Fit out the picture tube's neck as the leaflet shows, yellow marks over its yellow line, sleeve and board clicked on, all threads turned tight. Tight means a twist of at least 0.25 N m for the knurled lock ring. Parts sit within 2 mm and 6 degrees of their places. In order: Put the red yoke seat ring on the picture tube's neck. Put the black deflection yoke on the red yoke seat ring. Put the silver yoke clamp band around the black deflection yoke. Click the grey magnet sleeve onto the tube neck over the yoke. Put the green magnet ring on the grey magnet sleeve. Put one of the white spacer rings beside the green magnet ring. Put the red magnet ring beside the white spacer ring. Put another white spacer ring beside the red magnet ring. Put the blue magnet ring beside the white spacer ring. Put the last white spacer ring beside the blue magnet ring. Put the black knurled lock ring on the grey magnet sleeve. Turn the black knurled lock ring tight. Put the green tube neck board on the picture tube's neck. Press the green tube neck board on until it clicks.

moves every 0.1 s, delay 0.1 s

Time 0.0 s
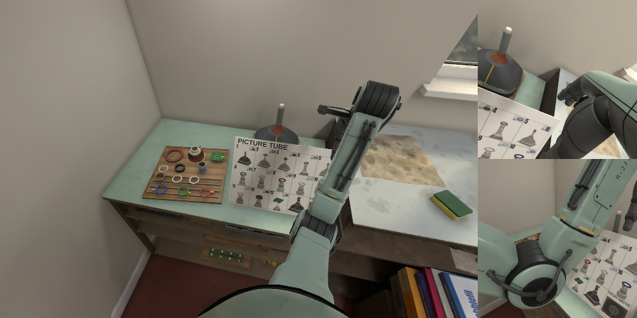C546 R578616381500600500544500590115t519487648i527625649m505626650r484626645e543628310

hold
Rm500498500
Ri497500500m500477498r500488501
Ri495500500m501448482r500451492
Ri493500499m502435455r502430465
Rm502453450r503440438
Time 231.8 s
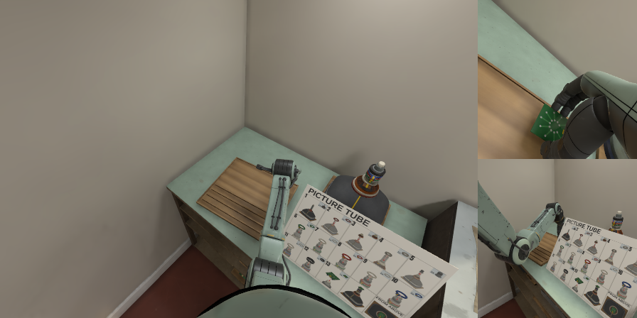C546 R548693399500600500555500584054t519519648i531592650m508592650r487550568e514653290

R500480500t501509499r499501500e500479500
R500481500e500480500
R500486500e500481499
R500493500e500488499
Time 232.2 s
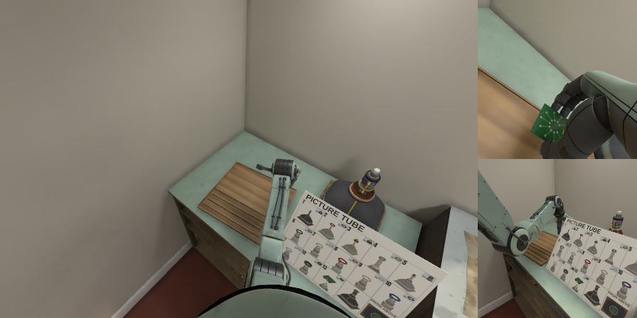C546 R548694399500600500555500584054t520519648i531592650m508592650r486551568e514653290

hold
hold
hold
hold
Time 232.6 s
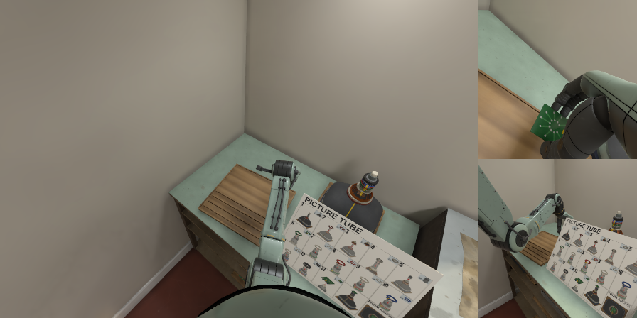C546 R548695399500600500555500584054t520519648i531592650m508592650r486551568e514654289

R506493498500504500500
R514486496500509500500
R521480495500514500500
R525477494500517500500
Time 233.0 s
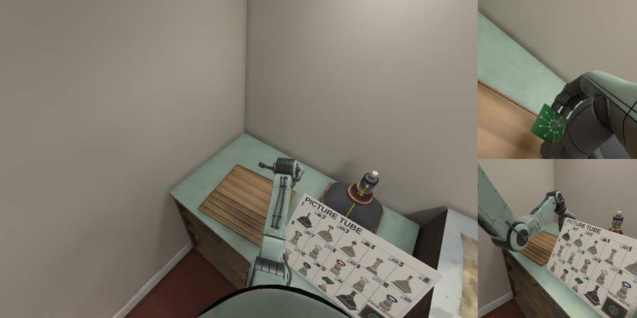C546 R554690397500600500565500576054t520519648i531592650m508592650r486551568e515653291

R528474493500518500500
R528473493500519500500
R528473493499519500500
R528473493499519499500
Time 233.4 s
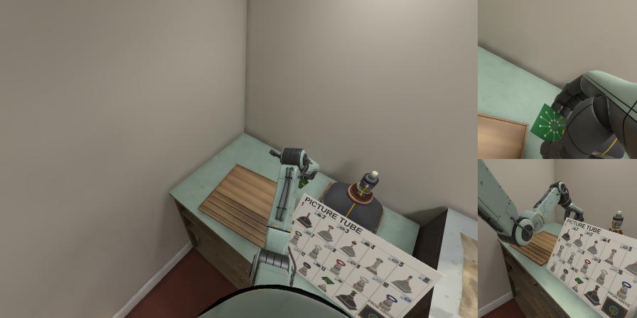C546 R566678394500600501584500555054t520519648i531592650m508592650r486551568e518650296

R529473493499519499500
R529473493499519500500
R529473493500519500500
R529473493500519499500
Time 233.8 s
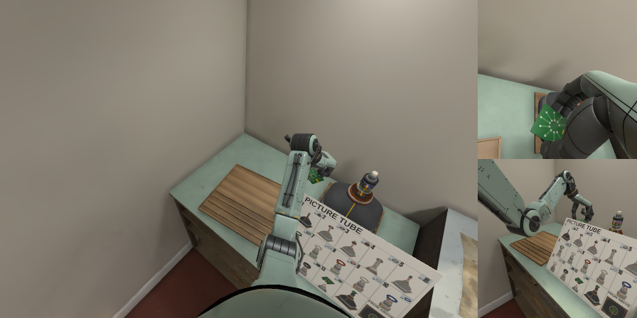C546 R578667391500600501596500529054t520519648i531592650m508592650r486551568e523643303

R529473493499519499500
R528473493499519500500
R528473493499519500500
R529473493499519500500
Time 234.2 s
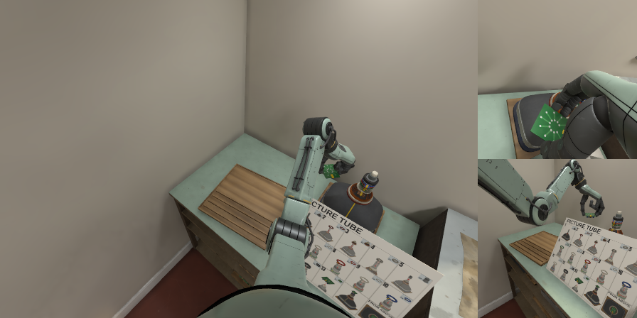C546 R591655387500600500600500500054t520519648i531592650m508592650r486551568e530634311

R528473493500519500500
R529474493500519499500
R529477493499518499500
R530479493499518500500
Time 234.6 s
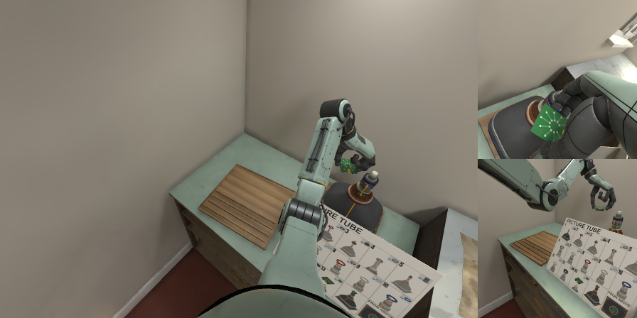C546 R604644384501600500596500471054t520519648i531592650m508592650r486551568e538622319

R532483492500519500500
R534488491500519500500
R533494492500517500500
R531498493500515500500
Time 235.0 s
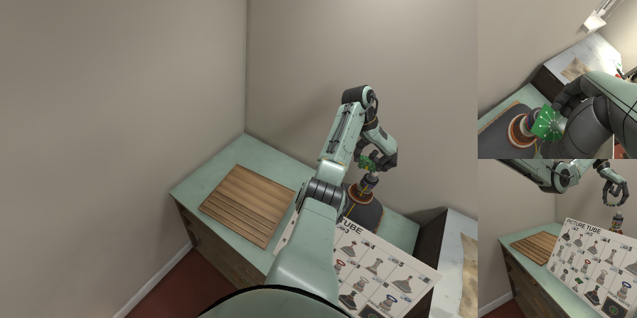C546 R618639381500600500584500445054t520519648i531592650m508592650r486551568e548606323

R523506495500511499500
R514514496500507499500
R506514498
R501507500500501500500
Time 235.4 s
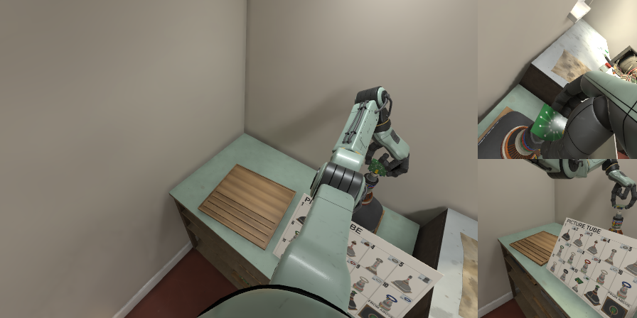C546 R625643379500600499577499436054t520519648i531592650m508592650r486551568e553598324

R500501500
R500499500
hold
R500502500
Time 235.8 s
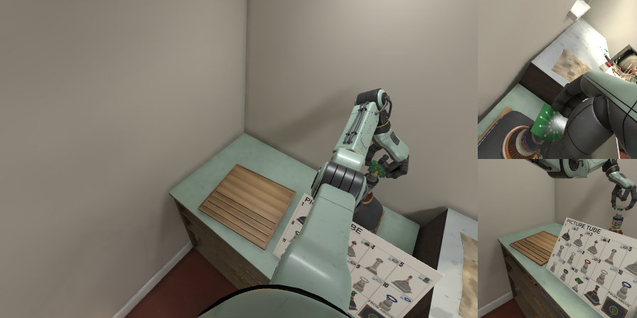C546 R625644379500600499576500435054t520519648i531592650m508592650r486551568e553598324

R499506500501499499500
R499507500
R499507500
R500506500
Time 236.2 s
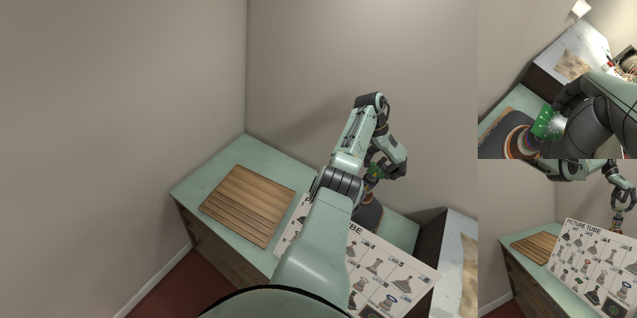C546 R625646379501600500577499436054t520519648i531592650m508592650r486551568e553600323

R500506500
R500504500
hold
R500500500
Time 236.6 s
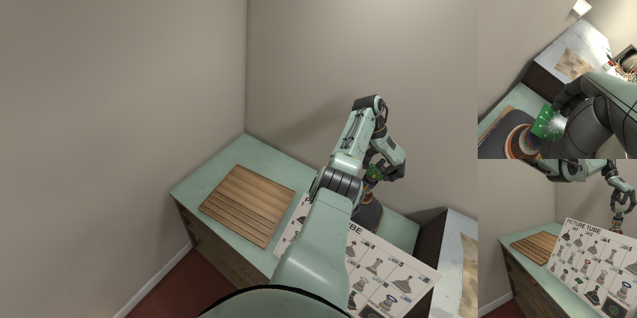C546 R625648379501600500577499436054t520519648i531592650m508592650r486551568e552601323

hold
Rt500508499i499496499m501496499
Rt500504500i500498500m500498500
Rt500499500i501500500m499500500
Ri500501500m499501500
Ri500501500
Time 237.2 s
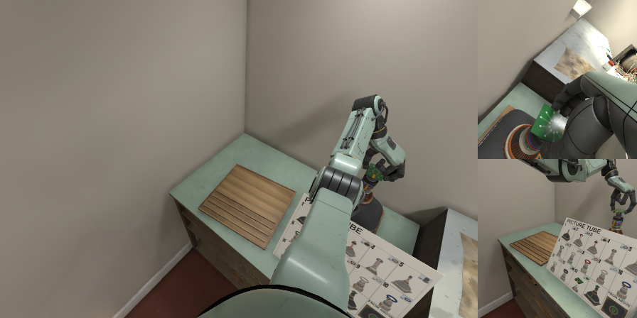C546 R625648379501600500577499436055t519518649i531593650m508593650r486551568e552601323

Rt500499500i500501500m500501500
Ri500502500m500502500
Rt500495500i500504500m500504500
Rt500496500i500504500m500504500r500500501
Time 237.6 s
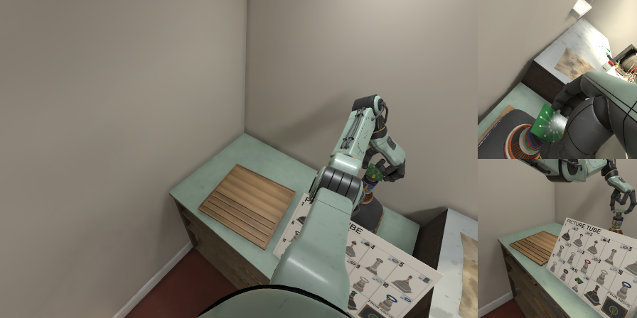C546 R625648379501600500577499436058t519517649i531594650m508595650r486551568e552601323

Rt500498500i500503500r500498505
Rr501499506
Rr501499506
Rr500499506
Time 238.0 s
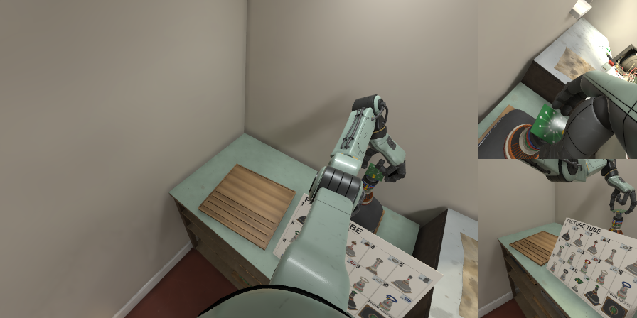C546 R625648379501600500577499436065t519514649i531598650m508598650r486550573e552601323

Rr500499506
Rr500499504
hold
R500497500
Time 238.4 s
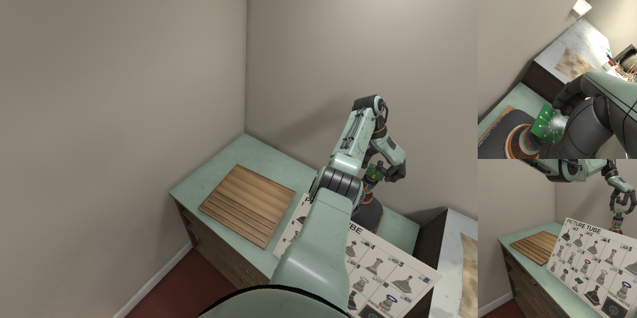C546 R625648379501600500577499436065t519514649i531598650m508598650r487549579e552601323

R500492500
R500490500
R500490500r500500501
R500493499
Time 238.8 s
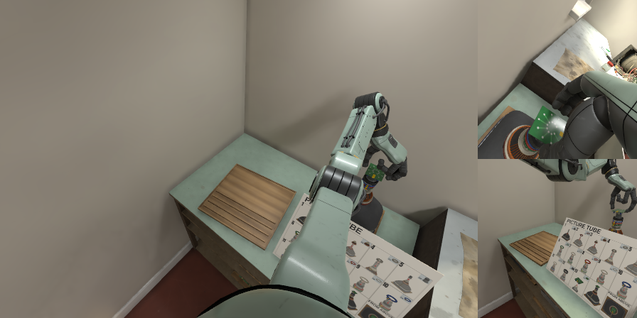C546 R625645379501600500577499436065t519514649i531598650m508598650r487549579e553600323

hold
R500500500
hold
Rt500501500m500499500
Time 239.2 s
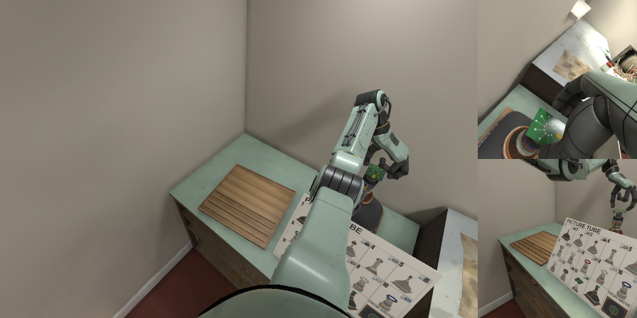C546 R625644379501600500577499436065t519514649i531598650m508598650r487549580e553600323

Rt500504500i500496500m500496500
Rt500508500i500493500m500492500
Rt500510500i500490500m500490500
Rt500511500i500489500m500489500
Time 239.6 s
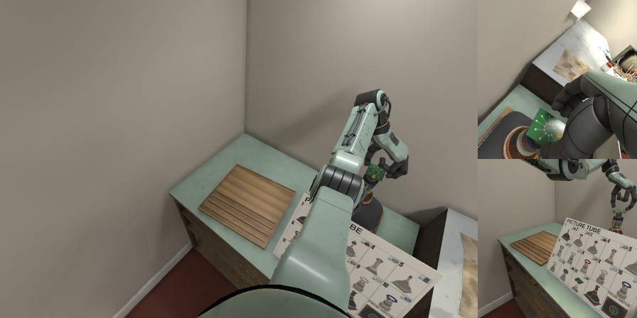C546 R625644379501600500577499436051t519521649i531591650m508590650r487549580e553600323

Rt500510500i500489500m500489500
Rt500509500i500489500m500489500
Rt500509500i500494500m500494500
Rt500503500i500495500m500496500
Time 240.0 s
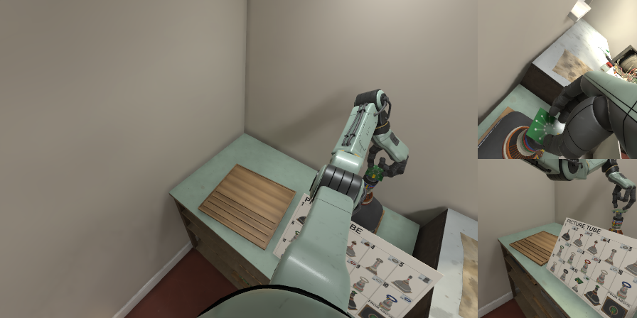C546 R625644379501600500577499436026t520532649i531578650m508578650r487549580e553600323

Rt500503500
Rm500498499r500500499
Rt500505499i499496499m500496499r500500497
Rt500502500i500499500m501500500r500499500
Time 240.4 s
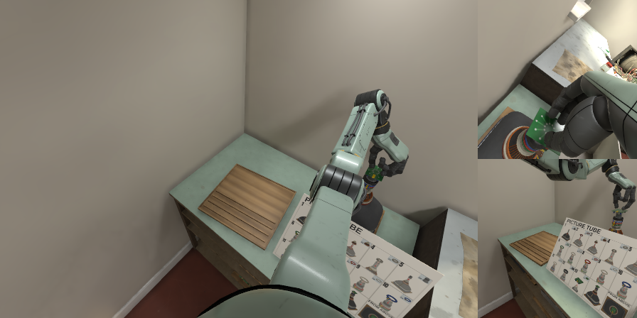C546 R625644379501600500577499436020t520536649i531575650m508575650r487549579e553600323

R500502500r500500501
R500506500m500502500
R500509500i500501500
R500508500
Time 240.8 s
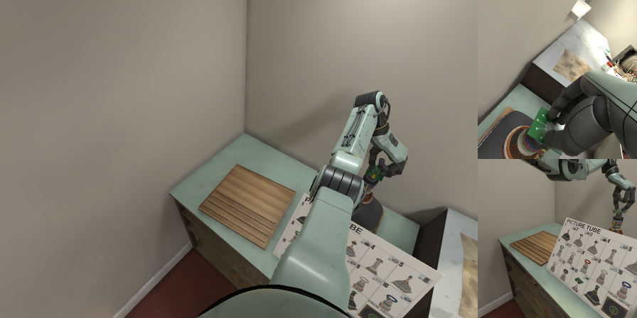C546 R626646379501600500577499436020t519536649i531575650m508576650r487548580e553600323

R500509499
R500512500
R500513500
hold
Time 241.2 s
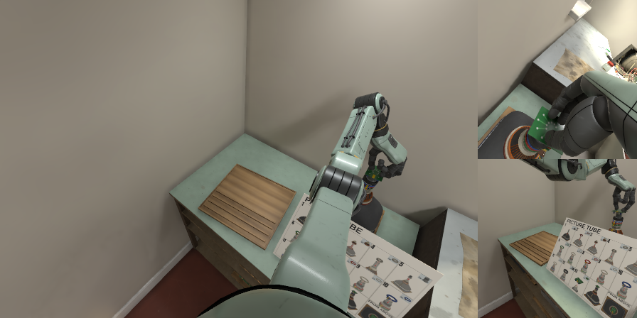C546 R626646380501600501577500436019t519537648i531575650m508576649r487549580e553600324

R500509500
R500504500
R500499500
R500494500
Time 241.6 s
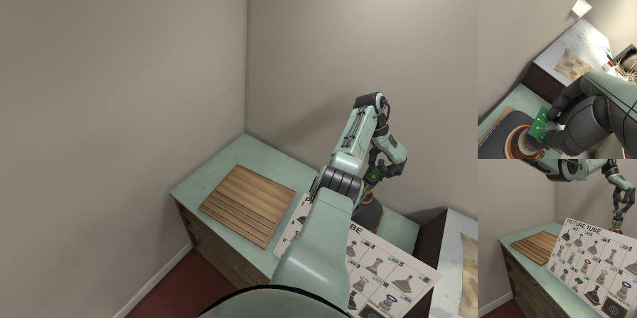C546 R625646379501600501577500436020t519537649i531576650m508576649r487549580e553600323

R499492500
hold
hold
R501500500
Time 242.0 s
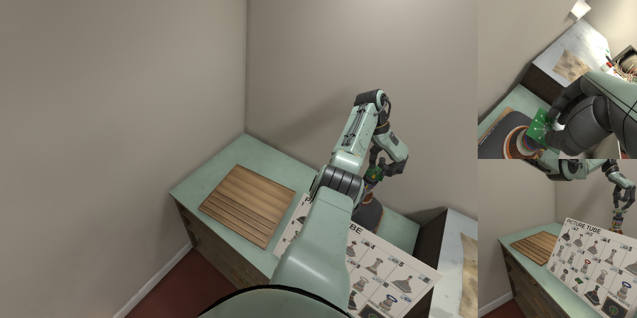C546 R625644379501600500577499436020t519536649i531576650m508576649r487549580e553600324

hold
hold
Rt500498500i500502500m500502500
Rt500494500i500506500m500506500
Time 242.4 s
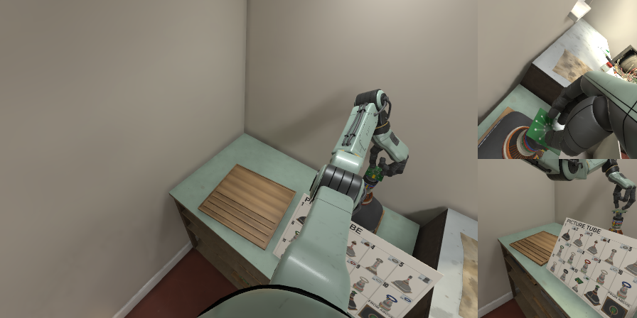C546 R625644379501600500577499436021t519536649i531576650m508576649r487549580e553600324

Rt500491500i500509500m500509500
Rt500489500i500511500m500510500
Rt500489500i500511500m500511500
Rt500489500i500511500m500511500
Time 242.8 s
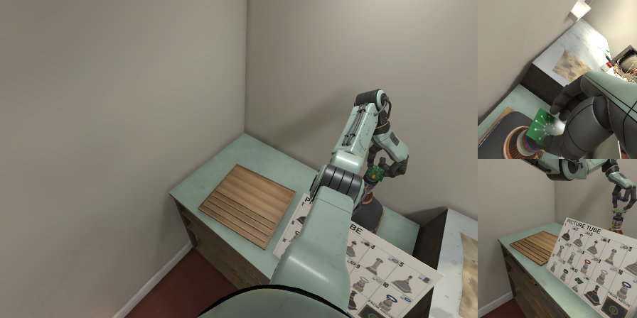C546 R625644379501600500577499436044t519525649i531588650m508588649r487549580e553600323

Rt500489500i500510500m500510500
hold
hold
hold
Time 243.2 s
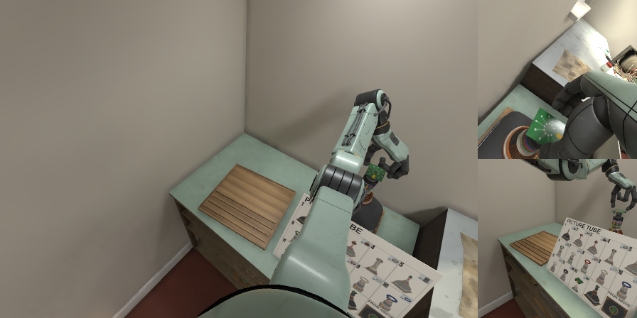C546 R625644379501600500577499436065t519514649i531598650m508598650r487549580e553600324

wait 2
R500501500
R500505500
R500510500
R500511500
R500509500
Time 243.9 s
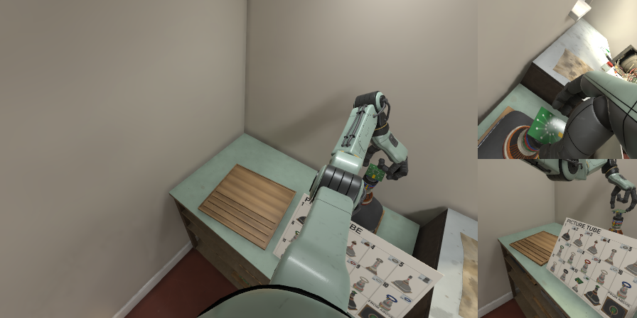C546 R625647379501600500577499436065t519514649i531598650m508598650r487549580e553600323

R500505500
hold
hold
Rt500504500i500498500m500498500
Rt500507500i500495500m500495500
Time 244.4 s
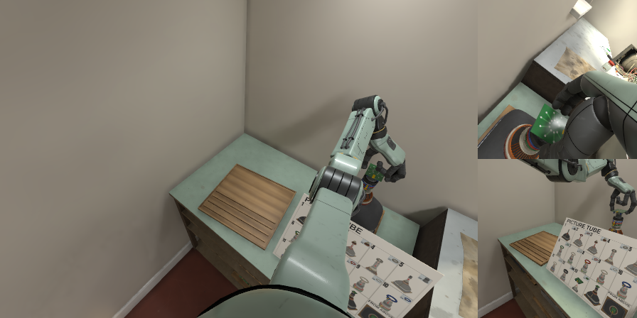C546 R625649379501600500577499436065t519514649i531598650m508598650r487549580e553601323

hold
Rt500505500i500495500m500495500
Rt500499500i500495500m500495500
Rt500501500i500499500m500499500
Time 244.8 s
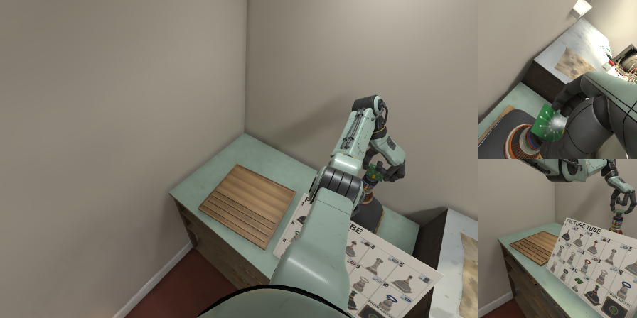C546 R625649379501600500577499436055t519519649i531593650m508593650r487549580e553601323

Rt501506499i499498499m500499499r500500498
R499500500t501511499i499497499m500498499r500500496
hold
R500499500i500495500m500496500r500500496
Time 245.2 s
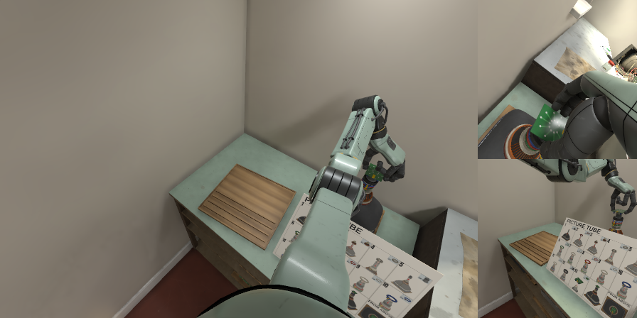C546 R625649379501600500577499436054t520520649i530593650m508593649r487549577e552601323

R500498500r500500497
R500497500m500495499r500500497
R500497500r500501497
R500497500
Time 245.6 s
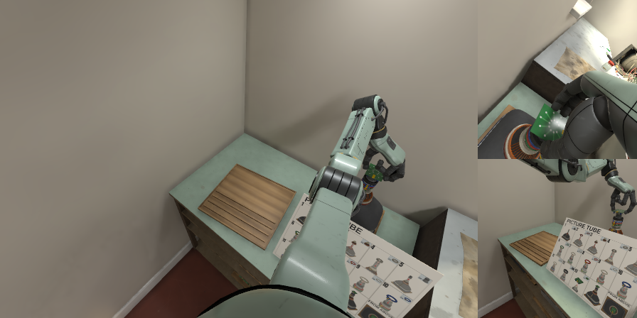C546 R625648379501600500577500436053t520520649i531593650m508593650r487549573e552601323

Rt500509499r500501497
hold
Rr500501497
Rt500506499i500497499m500497499
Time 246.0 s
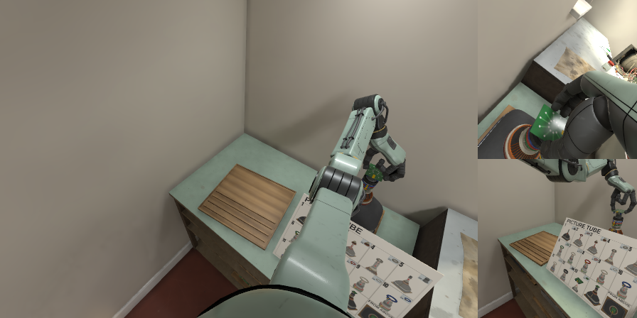C546 R625648379501600500577500436053t519520649i531592650m508592650r487550570e552601323

Rt500502500i500499500m500499500r500500501
Rt500499500i500501500m500501500
hold
Rt500499500i500501500m500502500
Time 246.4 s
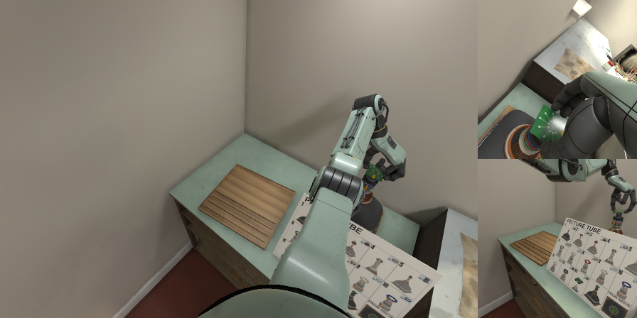C546 R625648379501600500577499436055t519519649i531593650m508593650r487550570e553601323

Rt500498500i500502500
Rt500496500i500504500m500504500
Rt500495500i500505500m500504500r500499503
Ri500503500r500499506
Rr500499507
